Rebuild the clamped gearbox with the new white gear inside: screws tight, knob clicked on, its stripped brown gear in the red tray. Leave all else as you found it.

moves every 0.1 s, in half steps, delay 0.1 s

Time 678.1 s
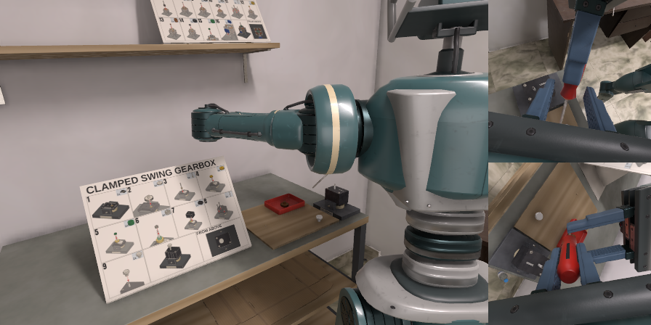C518 R578578488430571504429430504022e686521461 L573579486571571497496500400042e474533442

L444444502
L454454503
L472472502
hold
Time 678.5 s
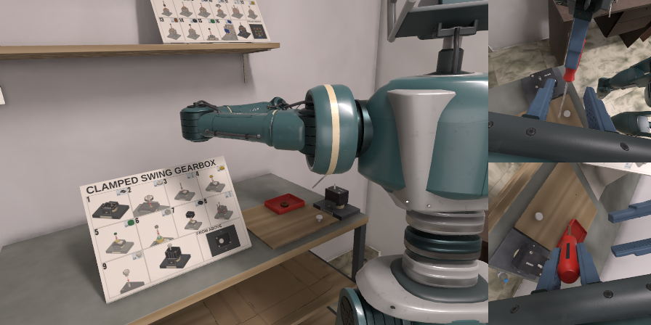C518 R578578488430571504429430504022e686521461 L563569486571570497496500400042e470530436

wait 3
L500500500
hold
hold
R503486508499500482500 L482500501
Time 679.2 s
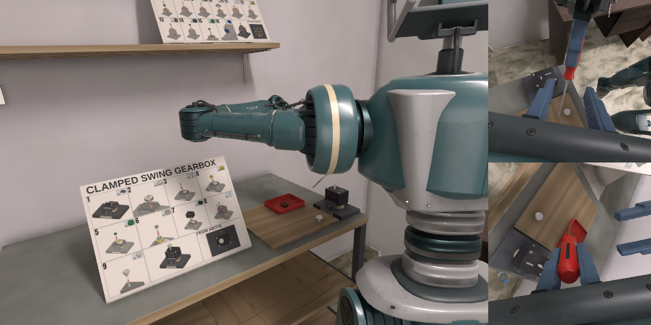C518 R578578488430571504429430504022e686521461 L563569486571570497495500400042e469530436

R505472520497500460500e445428510 L460500503
R508456531495500436500 L434500505
R513450535494504420500 L418500504
R510460525487526433500 L408500507
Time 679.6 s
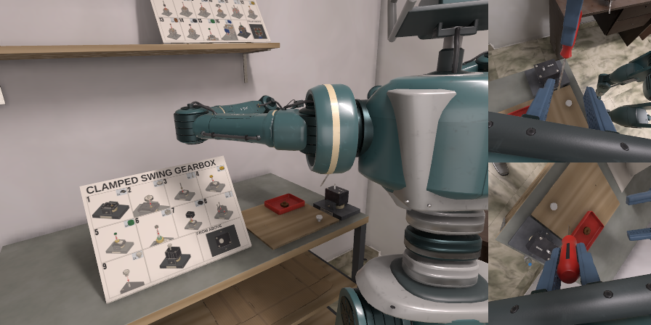C518 R580570493463593502407463506022e668504463 L551569487571570497496500400042e466531428

R507482512483552455500 L408500505
R506500506482574475500e439468492 L410500504
R504504504485586485500 L414500506
R500504502487590489500 L432500505
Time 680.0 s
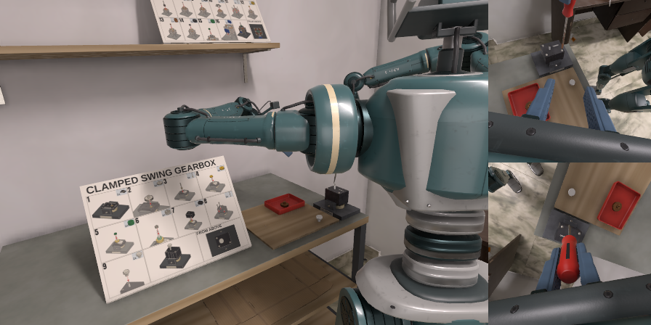C518 R581568495486599501412487546022e655498462 L534569487571570497495500400042e463532421

R500504500489592491500 L454502503
R502506500491592491500e465476486 L476500502
R502508500493592490500 L492500501
R500508500495592488500 L500500500500500502500
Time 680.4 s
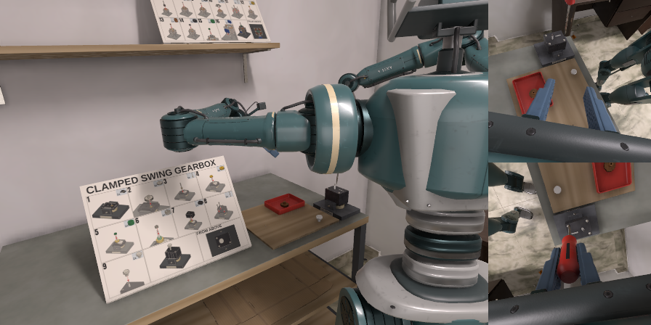C518 R581569494494600500467498594022e646492459 L525569488571570497495500400042e462532418

R500508500497588490500
R500508500497570492500
R500506500500548494500
R502502500500526496500
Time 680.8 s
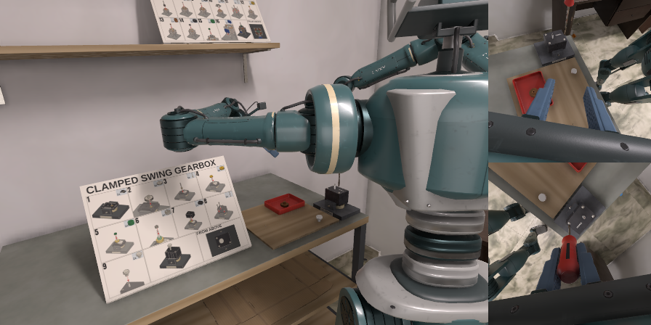C518 R581571495499600500515500599022e641490457 L525569488571571497495500400042e462532418

hold
hold
R500500500
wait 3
R500502498
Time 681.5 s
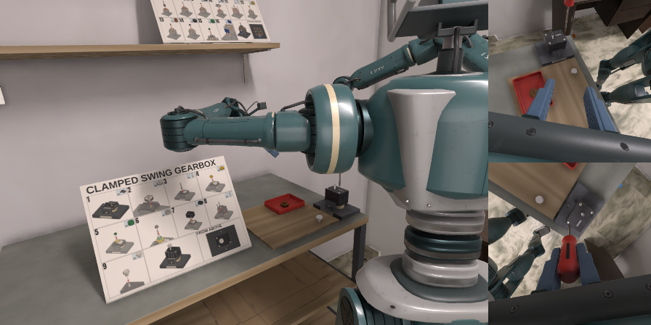C518 R581571494500600500522500598022e640490456 L525569488570571497495500400042e462532418

R500506498500502500500
R498510496
R498512496
R498512498
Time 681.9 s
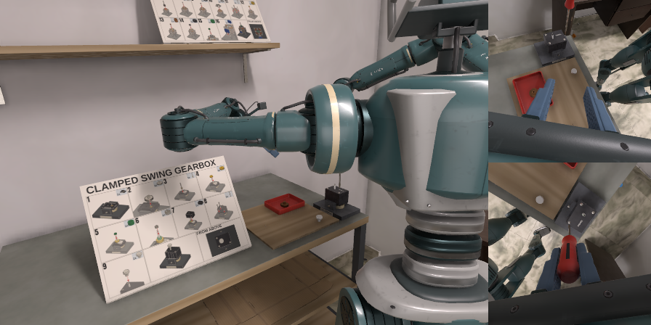C518 R580572494500600500523500597022e639490457 L525569488570571497495500400042e462532418

R500512498e507512510
R500510498e511514511
R500510498e509514509
R500510500
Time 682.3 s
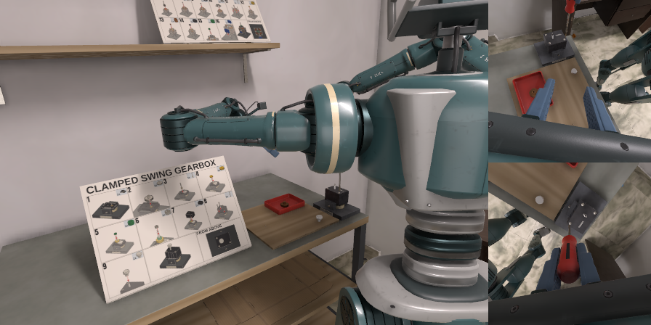C518 R580575494500600500523500597022e641493459 L525569488570571497495500400042e462532418

R500510500
R500510500
R500510500
R500500500
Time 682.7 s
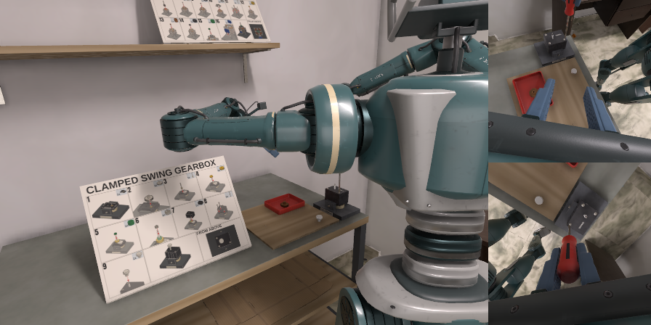C518 R580576494500600500523500597022e641494459 L525569488570571497495500400042e462532418

hold
hold
hold
hold
hold
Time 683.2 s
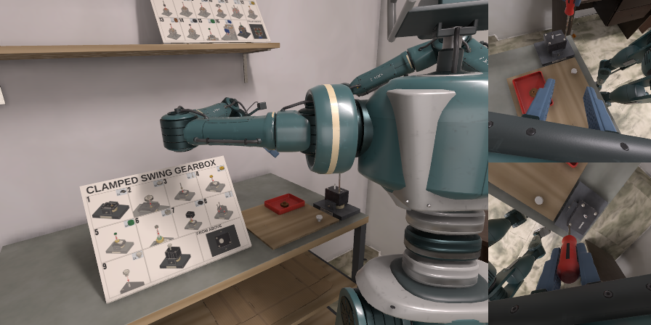C518 R580576494500600500523500597022e641494459 L525569488570571497495500400042e462532418

hold
R500502500
R500502502
hold
R498502504
R498502504
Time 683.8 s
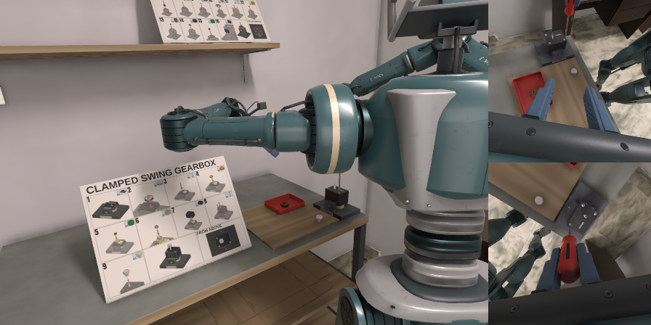C518 R580576494500600500523500597022e641494459 L525569488570571497495500400042e462532418

R498502506
hold
R500502504
R500500504
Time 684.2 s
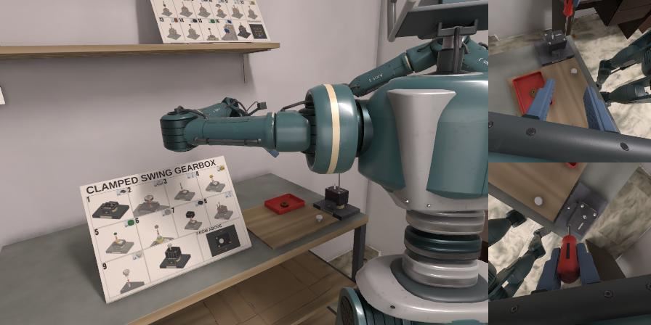C518 R580577494501600499523501597022e640495459 L525569488570571497495500400042e462532418

hold
hold
R498502500
R502504498502504502500
R500504498502522500500
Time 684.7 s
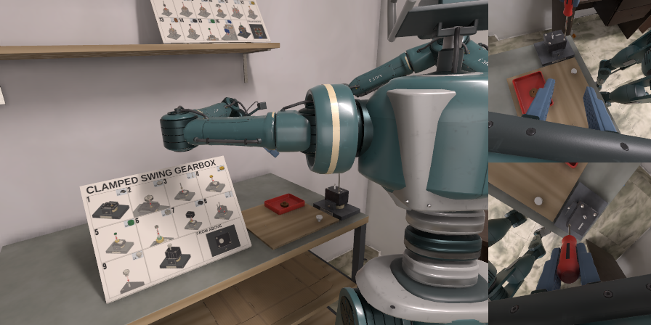C518 R580577494501600499523501597022e640495460 L525569488570571497495500400042e462532418

R500504500500540500500e500498498
R500504500500550500500e502502502
R500504498502552500500
R500504498502554500500e498498498
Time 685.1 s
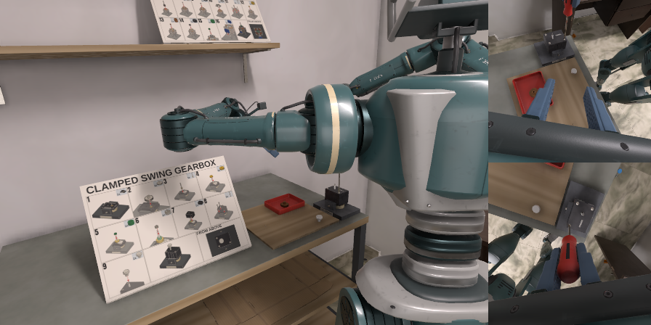C518 R580577494500600500549500587022e640494459 L525569488570571497495500400042e462532418

R498504500500550498500e502508504
R500504500500540500500
R500504500500528500500
R500504500500520500500
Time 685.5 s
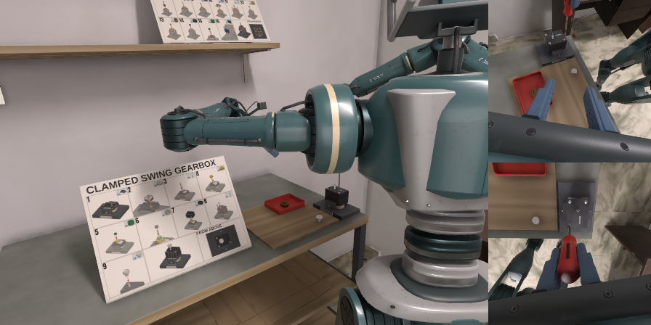C518 R580577494500600500573500568022e641494460 L525569488570571497495500400042e462532418

R500504500500518500500
R500504500500520500500
R500504500500520500500
R500504500500520500500
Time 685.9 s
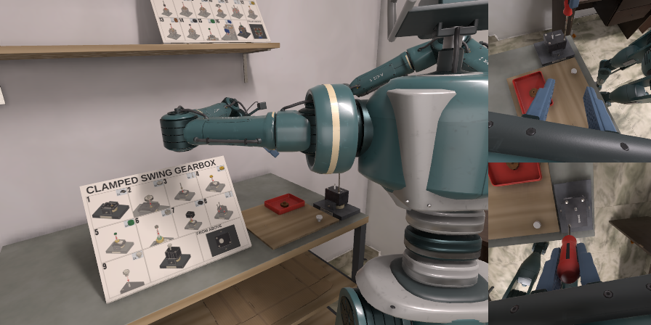C518 R580577494500600500582500557022e640494459 L525569488570571497495500400042e462532418

R500504500500520500500e502504502
R498504500500520498500
R500504500500520500500e504506504
R500504500500520500500
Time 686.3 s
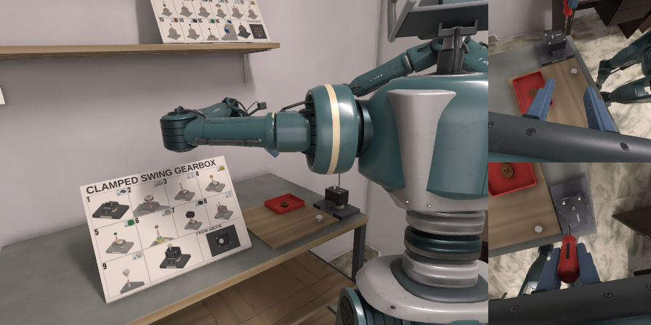C518 R580577494500600500589500547022e640494459 L525569488570571497495500400042e462532418

R500504500500520500500
R500504500500518500500
R500504498502520500500
R500504498502520500500
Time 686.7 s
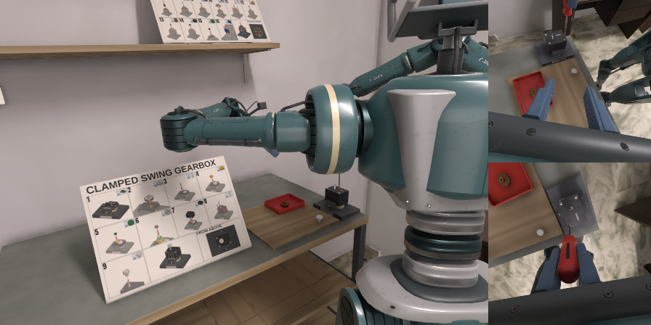C518 R580577494500600500594500535022e640494459 L525569488570571497495500400042e462532418

R500504500500520500500
R500500500500496500500
hold
hold
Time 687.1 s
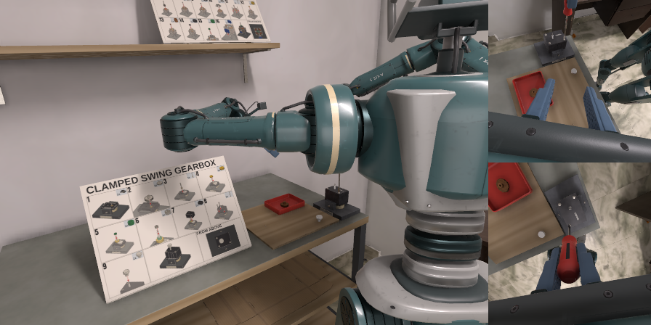C518 R580577494500600500594500534022e640494459 L525569488570571497495500400042e462532418

hold
hold
R500482502500496500500
R498466504500486500500
R493470511500456500500
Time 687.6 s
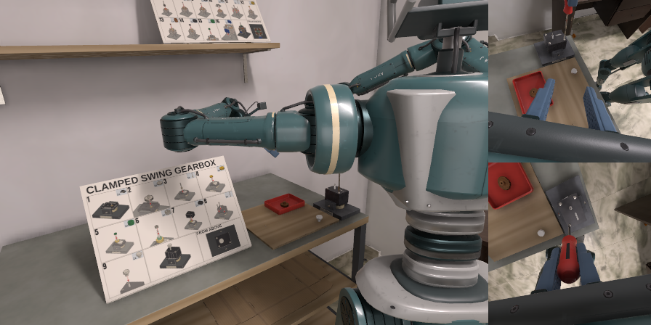C518 R580574494500600500593500536022e640493459 L525569488570571497495500400042e462532418

R489486517500426500500
R488496525498406500500
R486500527500402500500
R488500527500400502500e489530513
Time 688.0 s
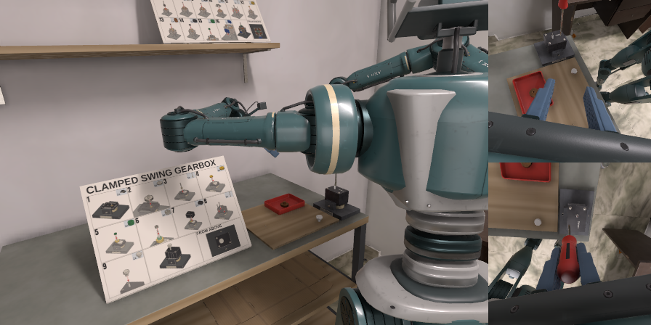C518 R578571499500600500553500585022e640499462 L525569488570571497495500400042e462532418

R488500525500400502500
R488498527500398502500
R484500525500402500500
R487500521500420500500
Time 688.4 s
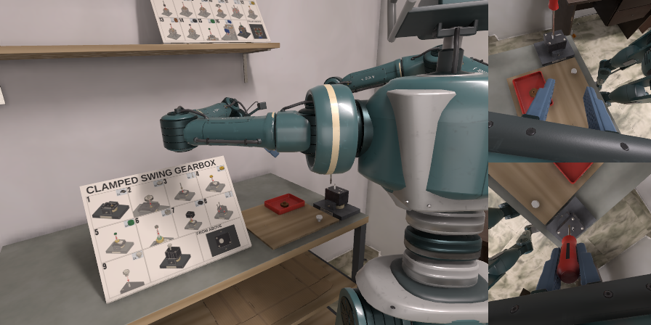C518 R575571504500600500484500599022e637506464 L525569488570571497495500400042e462532418

R491500515500444500500
R497498508500470500500
R498500502
hold
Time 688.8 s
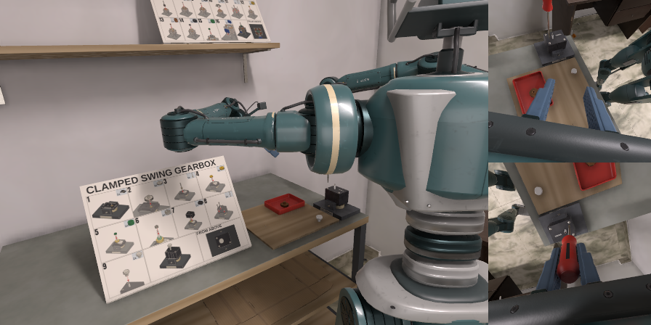C518 R574571506500600499458501591022e635508464 L525569488570571497495500400042e462532418

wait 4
R500502500500498500500
R500506498
R502510498
R502512498
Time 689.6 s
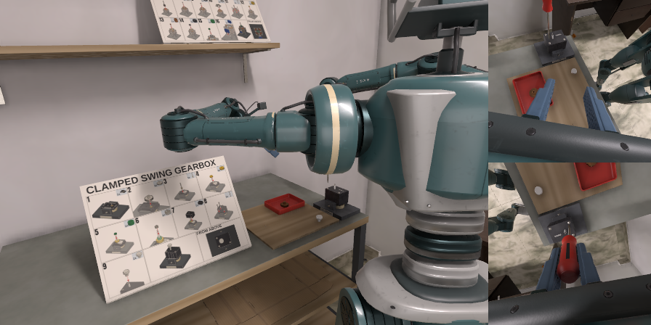C518 R574572506500600499458501591022e635509465 L525569488570571497495500400042e462532418

R502512498
R500512498
R500510498
R500510498
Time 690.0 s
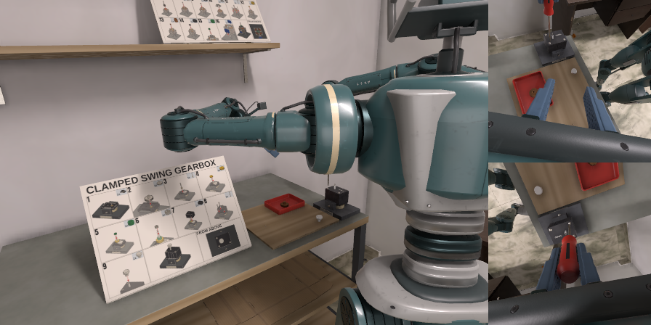C518 R574574506500600499458501591022e636510465 L525569488570571497495500400042e462532418

R500510500
R500510500
R500510500
R500500500
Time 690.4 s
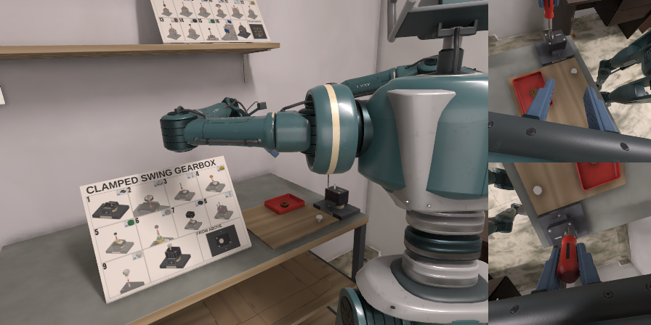C518 R574576506500600499458501591022e636511465 L525569488570571497495500400042e462532418

hold
hold
hold
hold
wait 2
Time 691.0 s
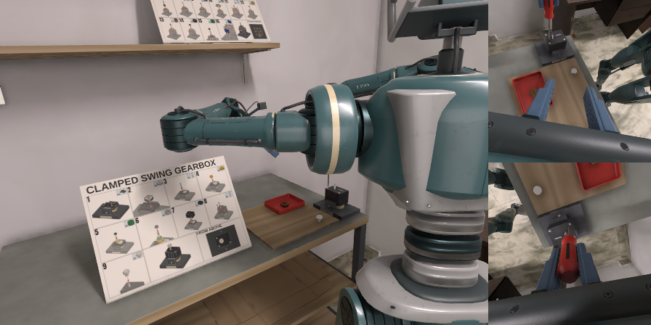C518 R574576506500600499458501591022e636511465 L525569488570571497495500400042e462532418

hold
R500502500
R498502502
hold
R498502502
R498502502
R496502504
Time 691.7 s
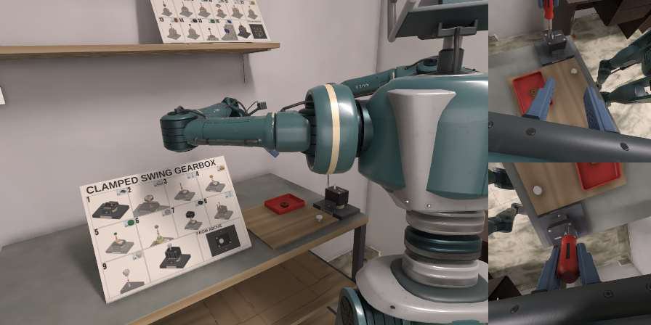C518 R574576506501600499458501591022e635511465 L525569488570571497495500400042e462532418

hold
R498502504
R498500502502500502500
hold
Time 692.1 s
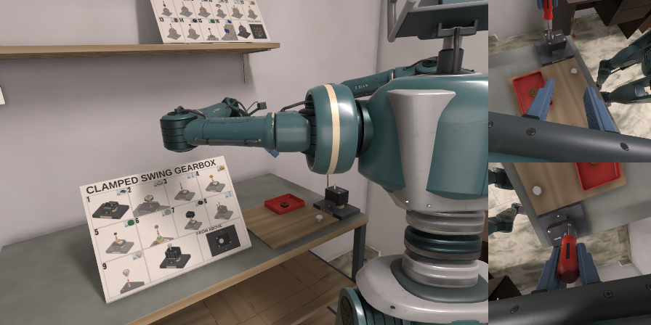C518 R573577506501600499458502591022e634512465 L525569488570571497495500400042e462532418

hold
hold
R500502500
R502504498502504502500
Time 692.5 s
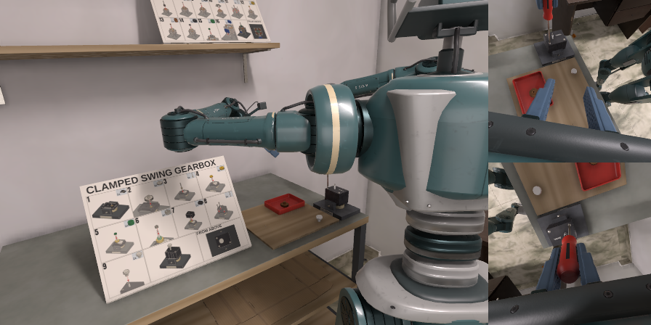C518 R573577506501600499458501591022e635511465 L525569488570571497495500400042e462532418

R502504498502522502500
R500504500500540500500
R502504500500550500500
R502504500500554500500
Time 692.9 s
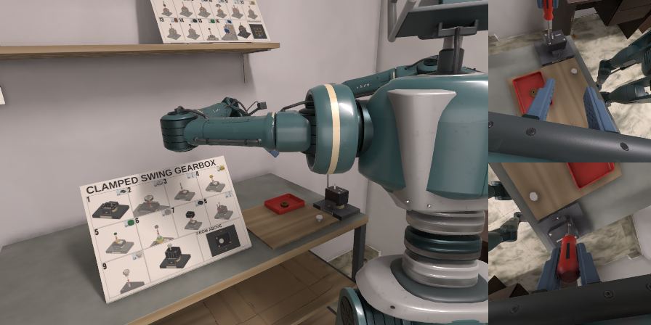C518 R574577506500600500480500598022e635510465 L525569488570571497495500400042e462532418

R502504500500554500500
R498504500500554498500
R498504500500554498500
R502504498502554500500
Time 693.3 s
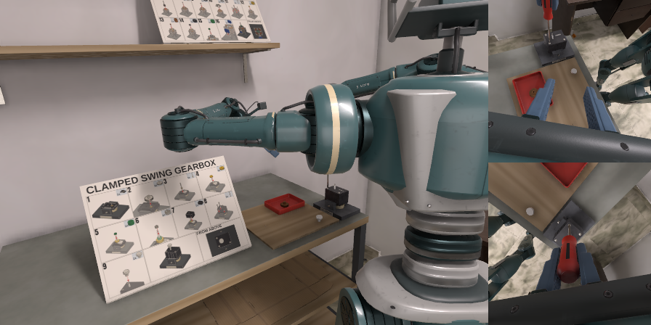C518 R574577506500600499518501598022e635509465 L525569488570571497495500400042e462532418

R502504498502554500500
R502504500500554500500
R498504500500554498500
R500504500500552498500e490490495
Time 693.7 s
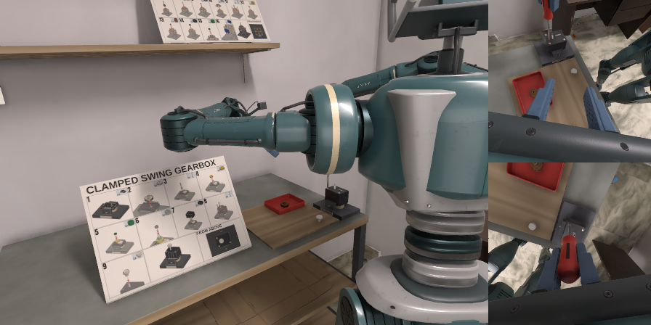C518 R574577506500600500554500584022e635508464 L525569488570571497495500400042e462532418

R498504502500542498500
R502504502500528500500
R502504502500520500500
R502504502500520500500
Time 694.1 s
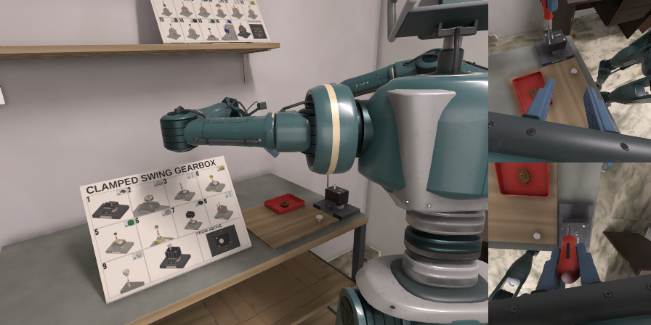C518 R574577506500600500569501572022e633507463 L525569488570571497495500400042e462532418

R500504502500522498500
R500504498502520498500
R500504498502520498500
R502504502500520500500
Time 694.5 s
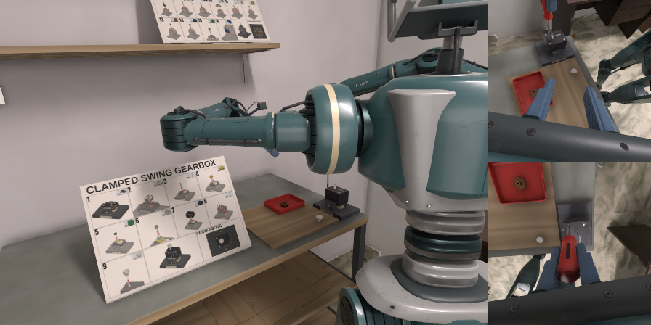C518 R573577505500600500579500561022e633506463 L525569488570571497495500400042e462532418

R502504502500520500500
R500504502500520498500
R500504502500520498500e500508502
R500504502500520498500
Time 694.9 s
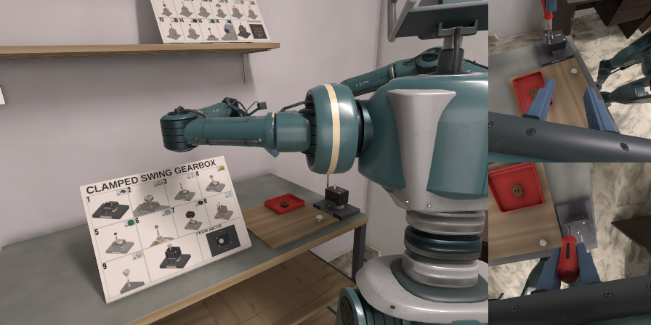C518 R573577505500600500585500552022e633506463 L525569488570571497495500400042e462532418

R500500500500498500500
R500500500
hold
hold
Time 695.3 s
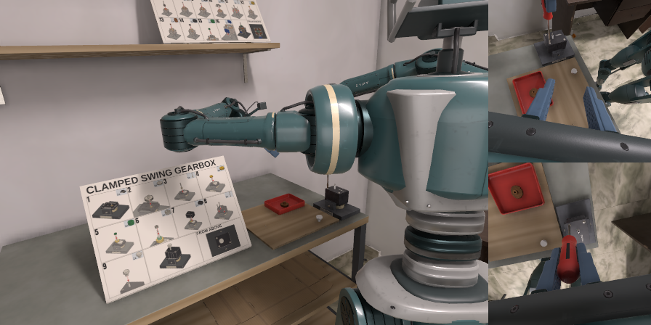C518 R573577506500600499586500551022e633507463 L525569488570571497495500400042e462532418

hold
R502484502500496500500
R504468504500486500500e500482494
R511470509500458500500
R521484511500428500500
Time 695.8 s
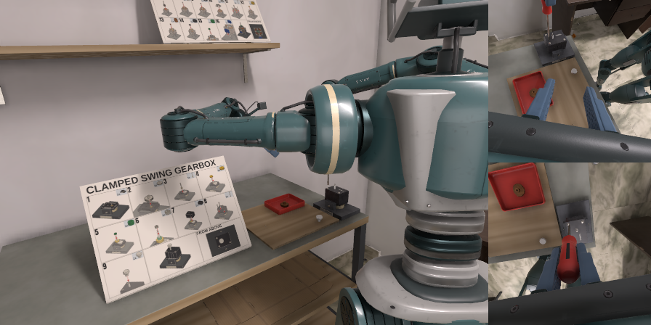C518 R574572506500600500578500562022e634504463 L525569488570571497495500400042e462532418

R529494516500410500500
R533496518500408502500
R527498514500424502500
R517500511500446500500
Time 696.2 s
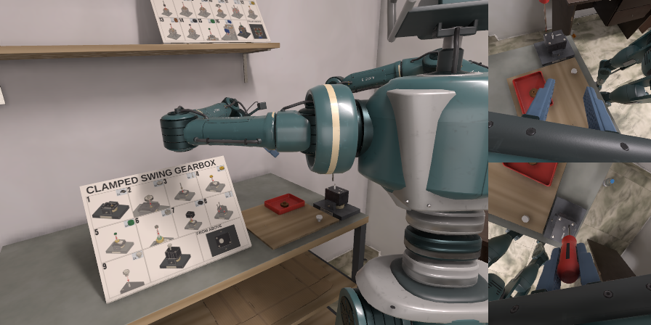C518 R580571509500600500533500595022e639506464 L525569488570571497495500400042e462532418

R508500505500472500500
R504500502500490500500
hold
hold
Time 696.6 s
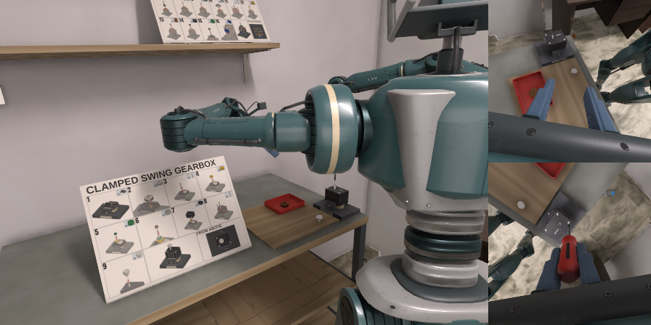C518 R582571510500600500515500599022e641507465 L525569488570571497495500400042e462532418

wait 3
R498502500
R498508498
R500512498
R500512498
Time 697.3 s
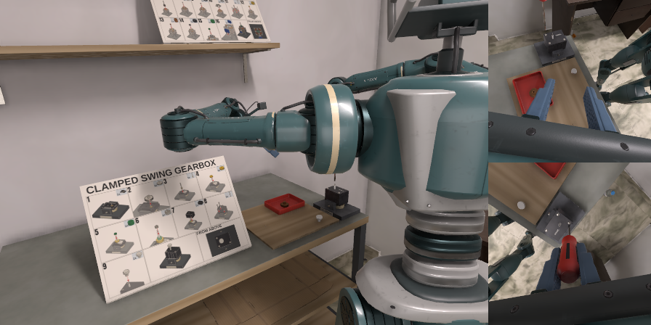C518 R581572510500600500515500599022e641508465 L525569488570571497495500400042e462532418

R500510498
R498512498
R500512500
R500510500
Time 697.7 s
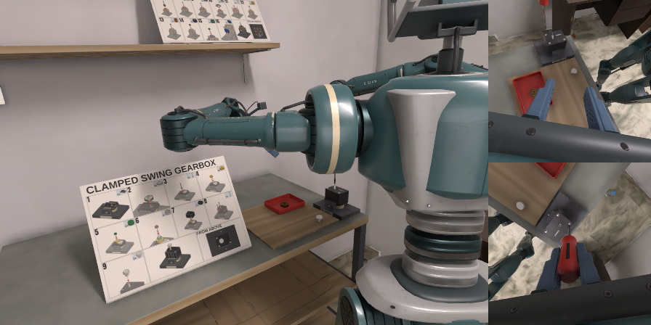C518 R581575510500600500515500599022e641509466 L525569488570571497495500400042e462532418

R500508500
R500510498
R500510498
R500500500
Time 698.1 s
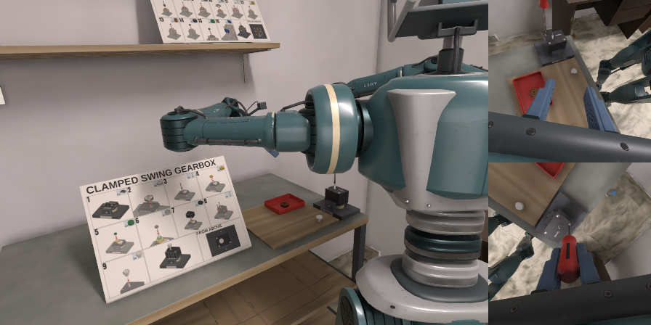C518 R581576510500600500515500599022e641509466 L525569488570571497495500400042e462532418

hold
hold
hold
hold
hold
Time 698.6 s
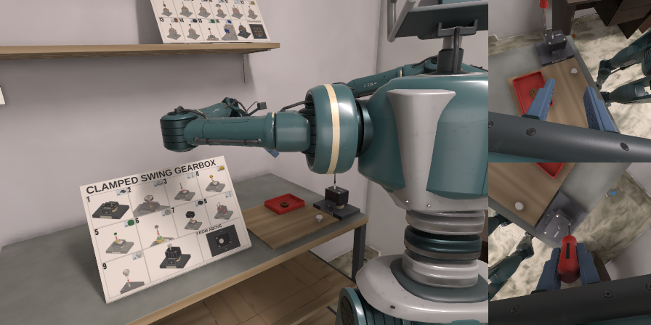C518 R581576510500600500515500599022e641510466 L525569488570571497495500400042e462532418

hold
R500502500
R500502502
hold
R498502504
R498502504
R498502504
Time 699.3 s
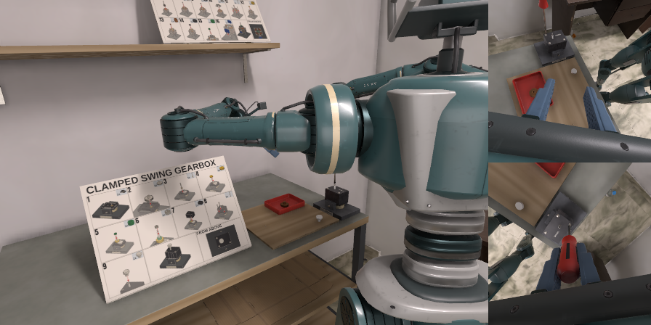C518 R581576510500600500515500599022e641510466 L525569488570571497495500400042e462532418

R500500504
R500500506
hold
hold
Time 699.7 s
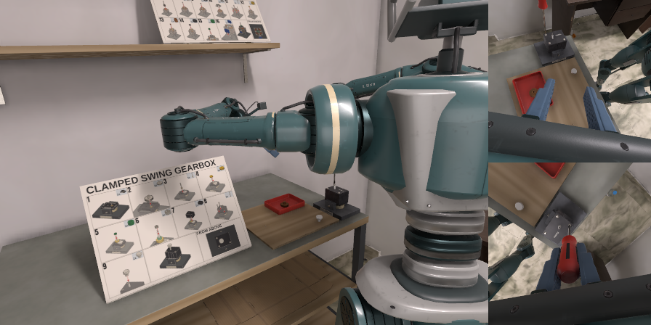C518 R581577511500600499515501599022e640511466 L525569488570571497495500400042e462532418

R498498504
hold
hold
R500502502
